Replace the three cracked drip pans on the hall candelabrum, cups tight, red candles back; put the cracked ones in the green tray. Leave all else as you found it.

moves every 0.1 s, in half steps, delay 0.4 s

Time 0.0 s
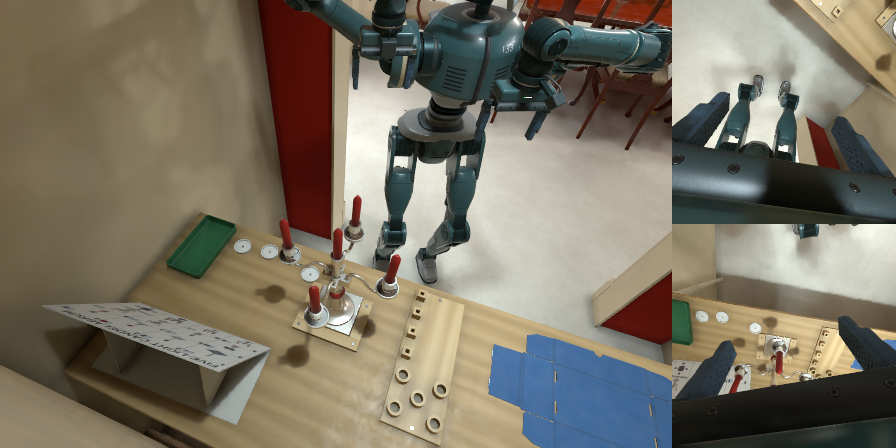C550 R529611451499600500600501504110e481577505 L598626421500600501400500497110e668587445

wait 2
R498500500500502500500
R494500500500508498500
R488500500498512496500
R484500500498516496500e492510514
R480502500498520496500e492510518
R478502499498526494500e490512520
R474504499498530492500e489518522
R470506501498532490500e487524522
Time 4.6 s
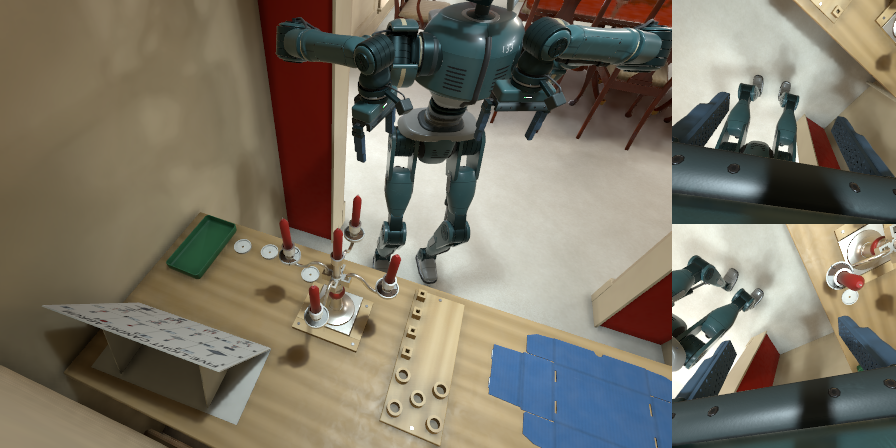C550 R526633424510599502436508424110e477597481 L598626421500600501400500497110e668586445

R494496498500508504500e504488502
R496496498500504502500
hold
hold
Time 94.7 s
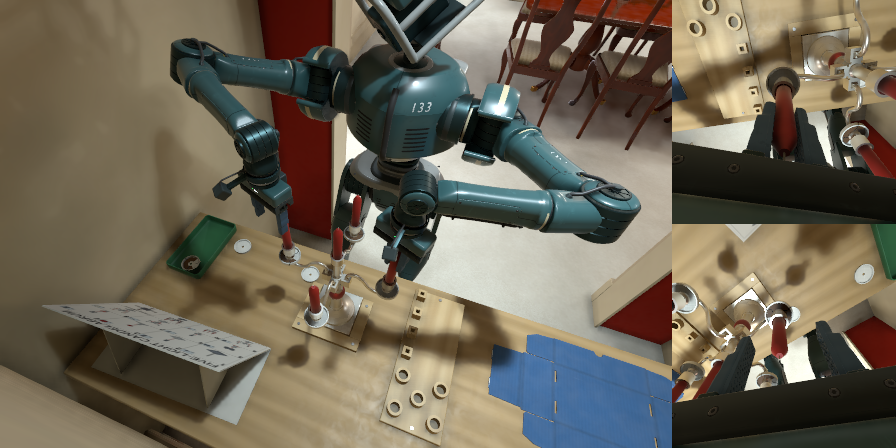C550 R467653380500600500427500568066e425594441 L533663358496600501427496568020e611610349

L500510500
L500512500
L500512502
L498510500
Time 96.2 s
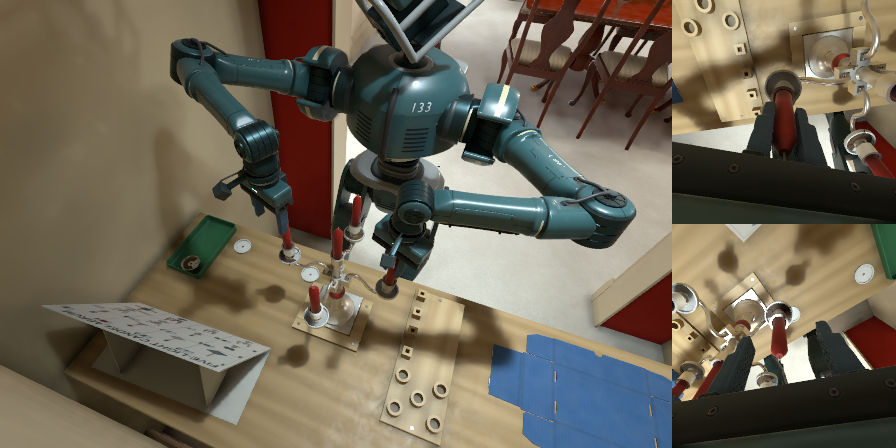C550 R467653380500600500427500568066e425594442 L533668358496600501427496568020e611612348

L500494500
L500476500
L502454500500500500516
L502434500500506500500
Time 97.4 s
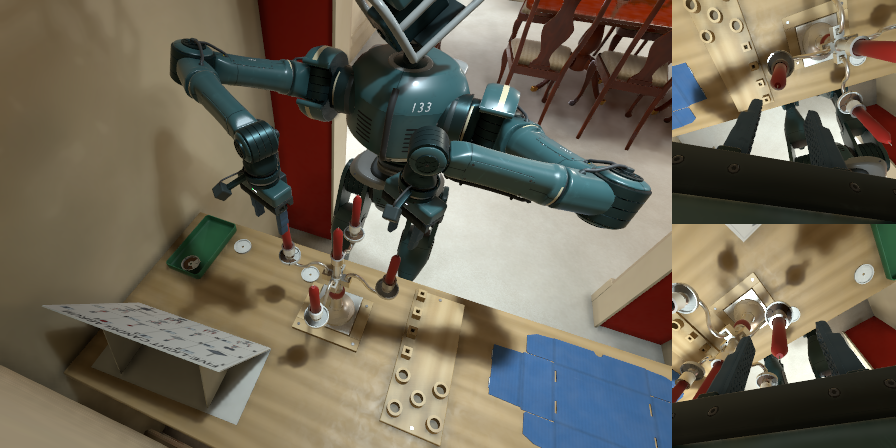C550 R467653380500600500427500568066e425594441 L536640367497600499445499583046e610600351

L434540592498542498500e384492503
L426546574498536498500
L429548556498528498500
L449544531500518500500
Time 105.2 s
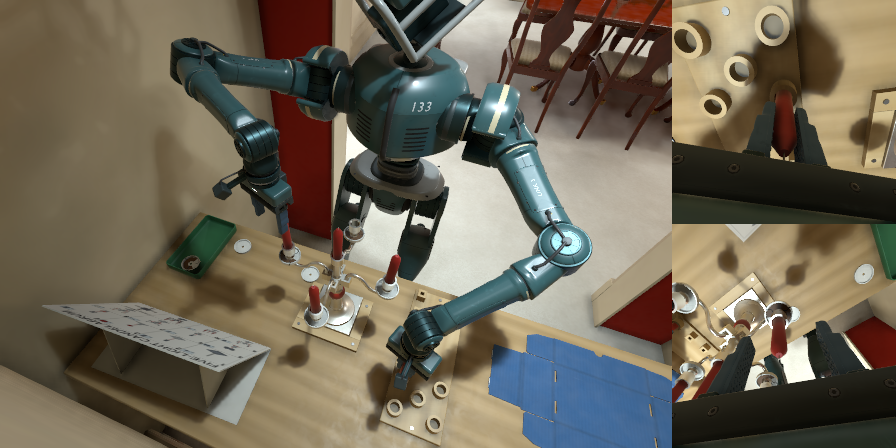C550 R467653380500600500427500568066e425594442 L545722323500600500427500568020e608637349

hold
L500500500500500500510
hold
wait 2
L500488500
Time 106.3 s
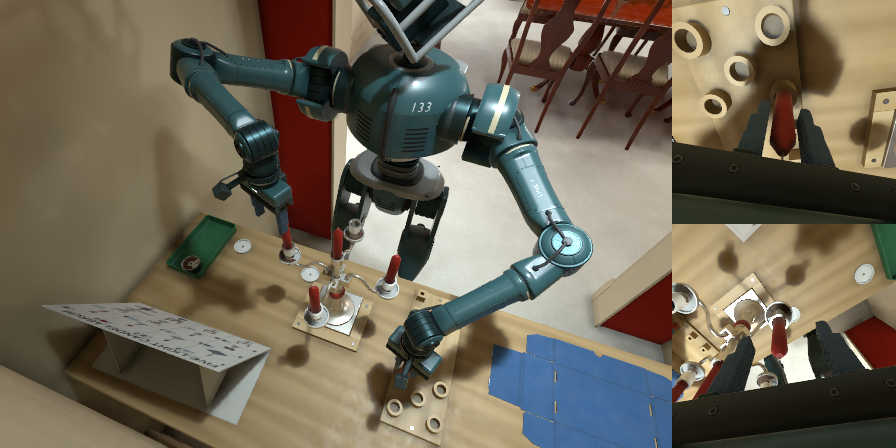C550 R467653380500600500427500568066e425594441 L544720323500600500427500568030e609636349

L517384532500518500500
L523384543500520500500
L525388555500522500500
L526394567500522500500
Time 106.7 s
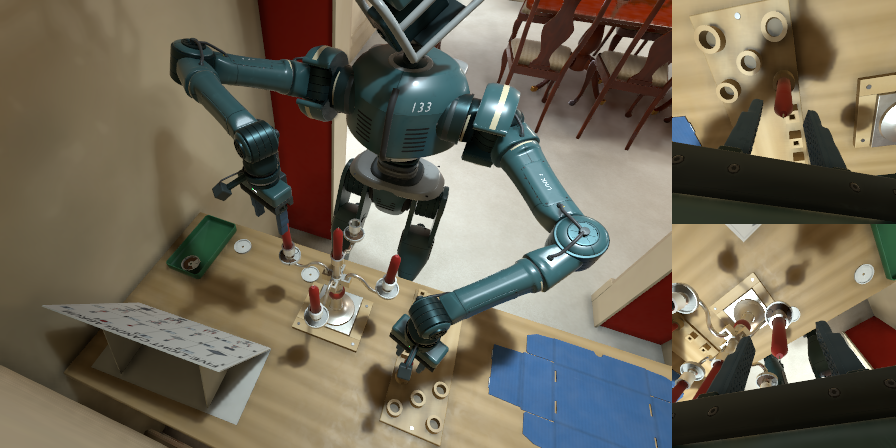C550 R467653380500600500427500568066e425594441 L545703324500600500430500571046e615627349

L520406580500524498500e530456515
L514414590500526498500
L502428600500526500500
L489442610500526500500
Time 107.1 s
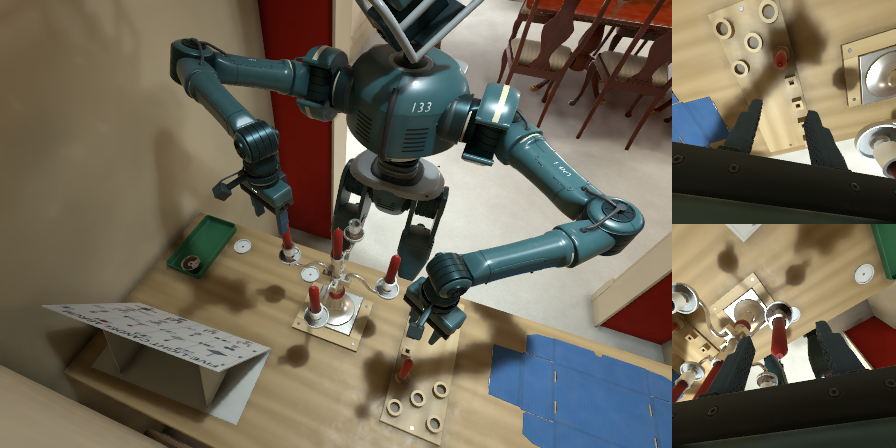C550 R467653380500600500427500568066e425594441 L550679334499600499442500581046e625618352

L471460615500528498500
L453478617500528498500e431470478
L439496611502526500500e405470476
L426510604502524500500
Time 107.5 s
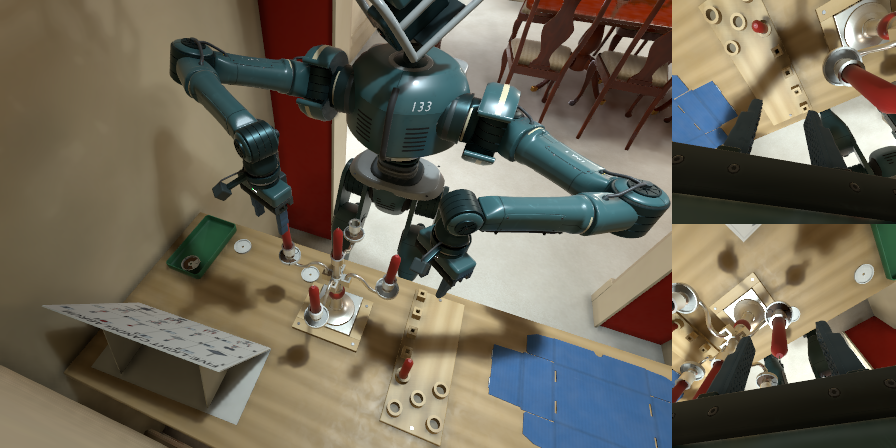C550 R467653380500600500427500568066e425594441 L552662353499600497457502590046e627611354

L416522598502524500500
L410534590500524500500
L410544582500520500500e358506501
L412552572500518502500e368514513
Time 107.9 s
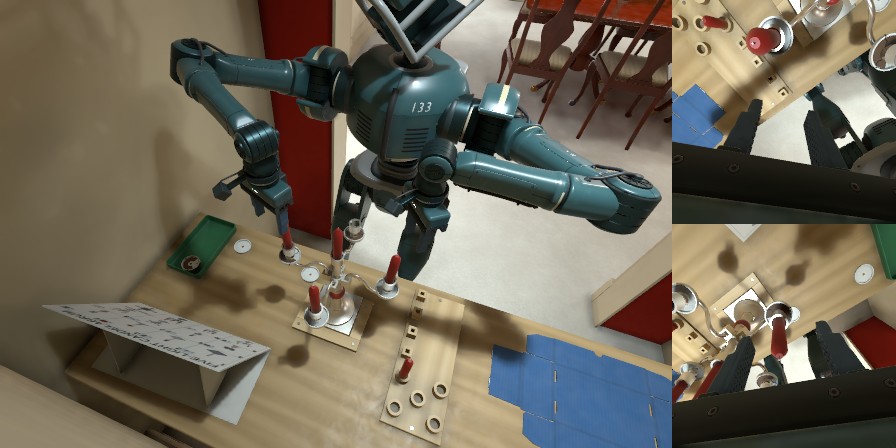C550 R467653380500600500427500568066e425594441 L542658376499600497475503597046e609605349

L427554556502514502500e396522516
L451550535502508502500
L474536517500504502500
L490518506
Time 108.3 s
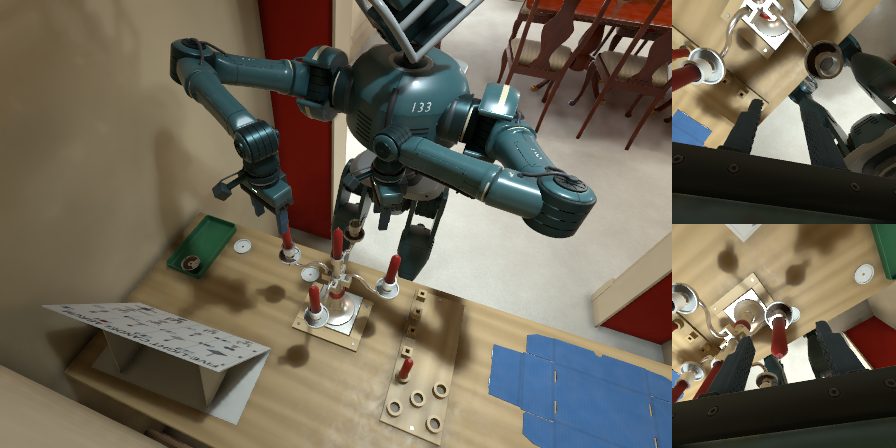C550 R467652380500600500427500568066e425594441 L525665394500600496491504600046e580606349

hold
hold
hold
L498514498502500500496
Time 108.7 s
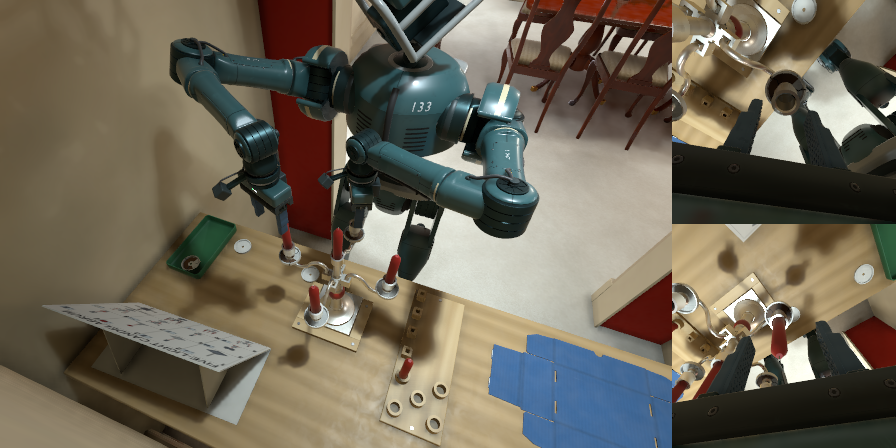C550 R467653380500600500427500568066e425594441 L516674400499600496497504600046e570609351

L498528498
L498538498
L500540500
L500534500
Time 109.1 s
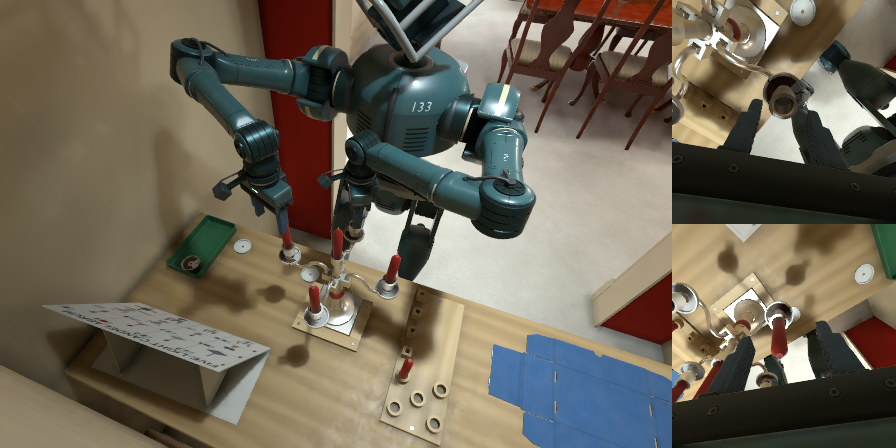C550 R467653380500600500427500568066e425594441 L515675400499600497497503600043e571610351

L500524498
L500512498
hold
hold
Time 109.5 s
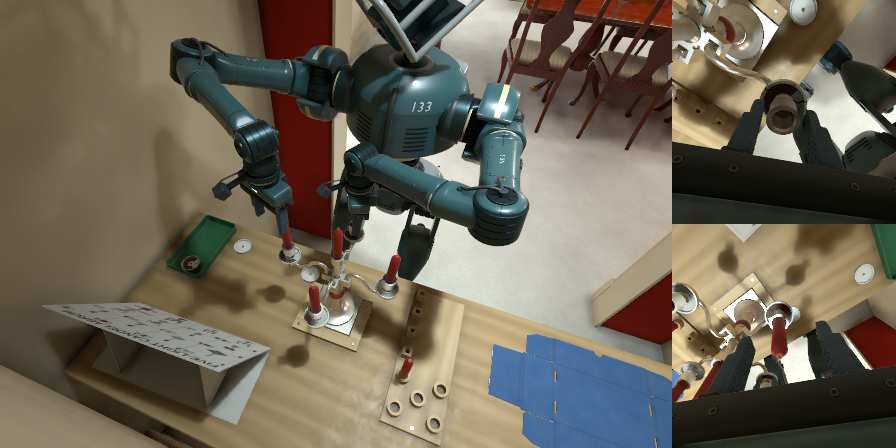C550 R467653380500600500427500568066e425594441 L515682400499600497497503600042e570614351

L500500500500500500479
hold
hold
hold
hold
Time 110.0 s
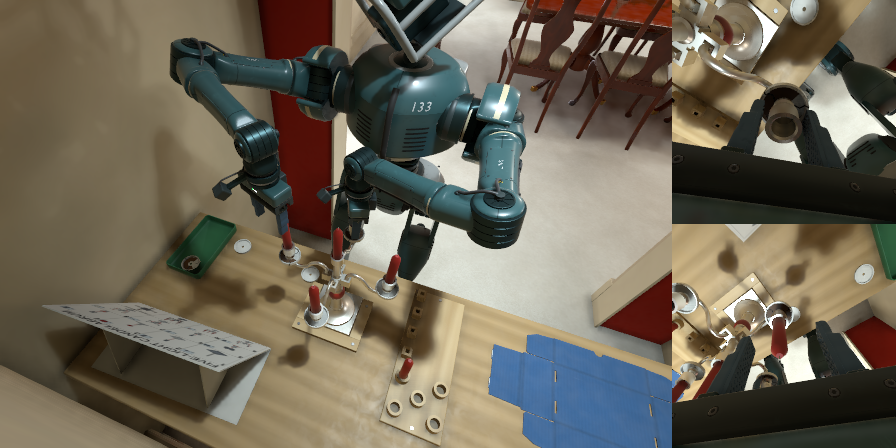C550 R467653380500600500427500568066e425594441 L515684400499600497497503600042e570615351

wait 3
L500500500500454502500
L500500500502406504500
L500500500502384504500
L500500500502384506500
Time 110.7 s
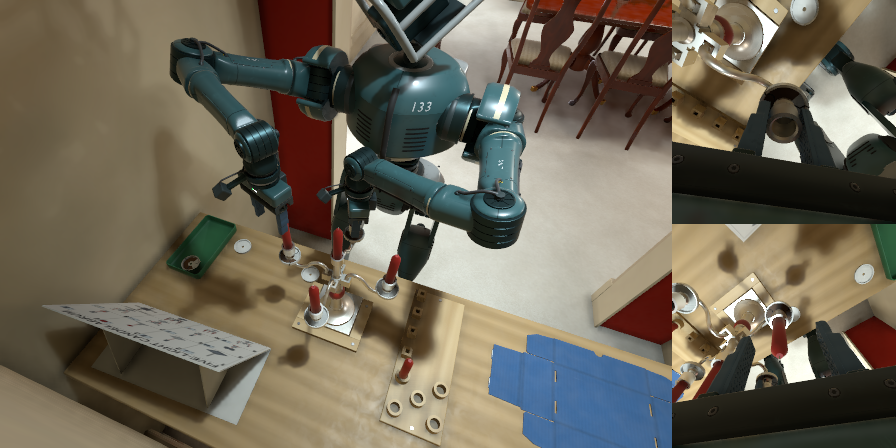C550 R467653380500600500427500568066e425594441 L515684400499600497497503600030e570615351

L500500502502382506500e500502500
L500500500502384506500
L500498500502382506500
L500498500502382504500
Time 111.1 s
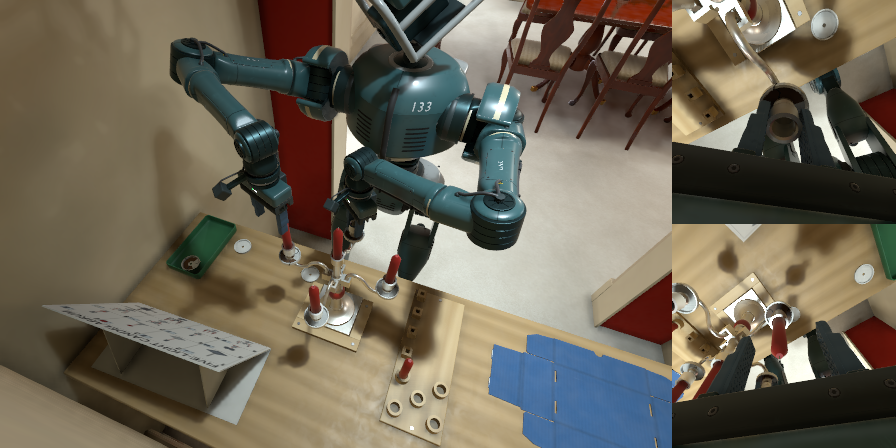C550 R467653380500600500427500568066e425594441 L515684400499600497437502578030e570617350

L500500500502384504500
L500500500502382506500e498500502
L500500500502382506500
L500498500502380506500
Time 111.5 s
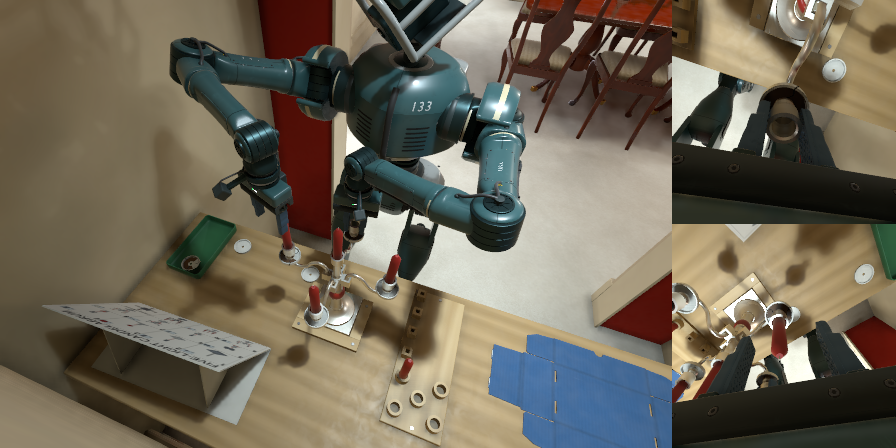C550 R467653380500600500427500568066e425594441 L515684400498600497400498505030e570618350

L500500500500382504500
L500500500500384504500
L500498500500382506500
L500498500500382506500
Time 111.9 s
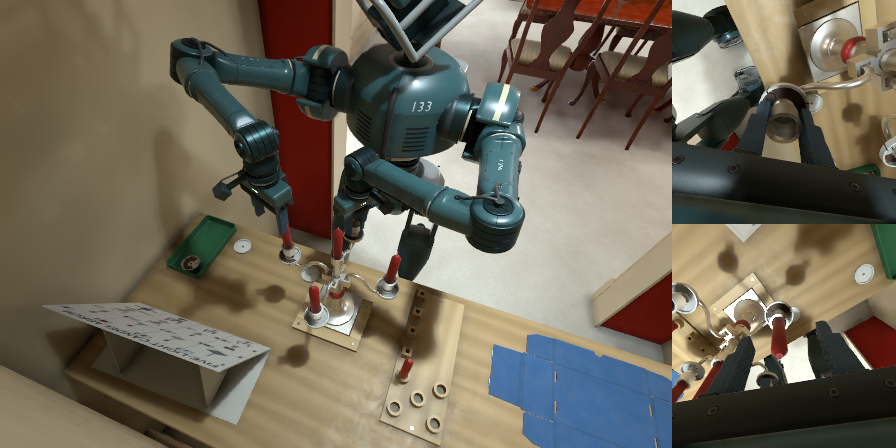C550 R467653380500600500427500568066e425594441 L515684400498600497431496428030e570619350

L500498500500384506500
L498498500500382504500e500504498
L500500498500380504500
L500500500500382504500
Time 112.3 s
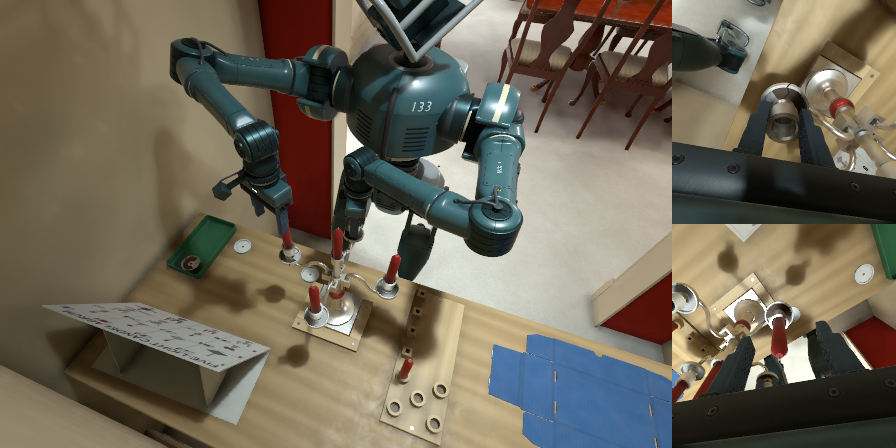C550 R467653380500600500427500568066e425594441 L515684400499600497508497400030e570622350

L500500498500382506500
L500500500502384506500
L500500500502382506500e502508500
L500500500502390504510
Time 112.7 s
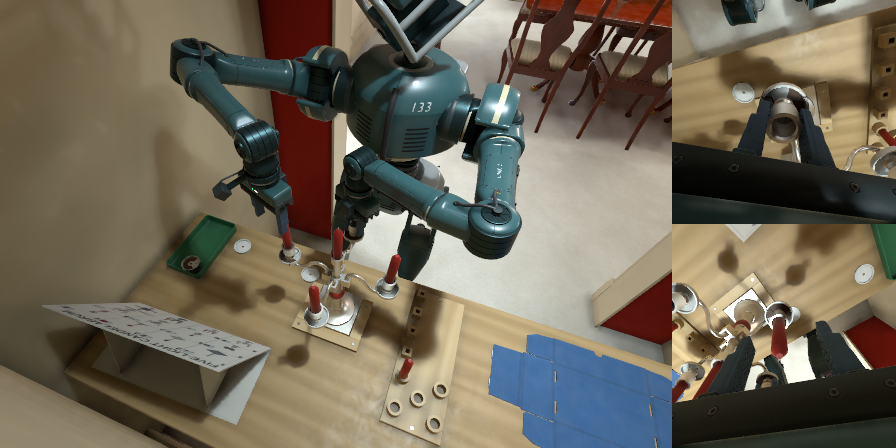C550 R467653380500600500427500568066e425594442 L515684400499600496580498440030e570624350

L500500500502428502508
L500500500500478502500
L500500500498542498500
L500500500498590496500
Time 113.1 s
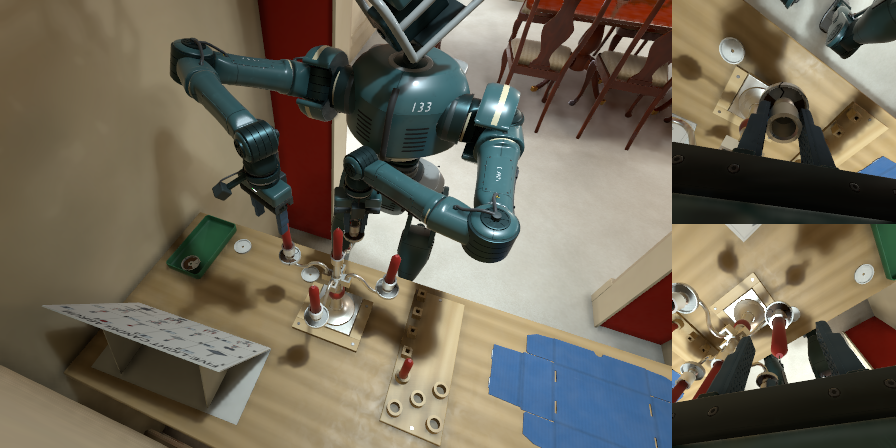C550 R467653380500600500427500568066e425594442 L515684400499600496598502520030e571626350

L500500500498612494500
L500500500498616496500
L500500500498616496500
L500500500498618496500
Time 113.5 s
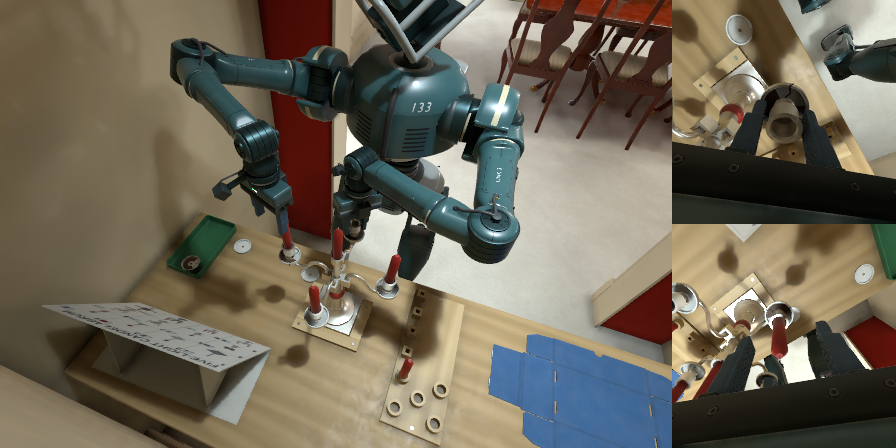C550 R467653380500600500427500568066e425594441 L515684400499600496598502520038e570625350

L500500500498618494500
L500500500498616494500
L500500500498616494500
L500500500498616496500
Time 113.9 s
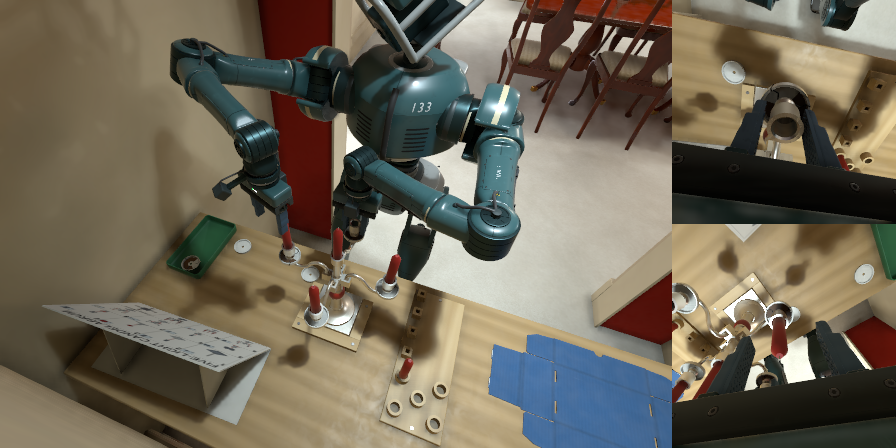C550 R467653380500600500427500568066e425594441 L515684400499600496580499441038e570623350

L500500500498616496500
L500500500498614496500
L500500500498616494500
L500500500498616494500
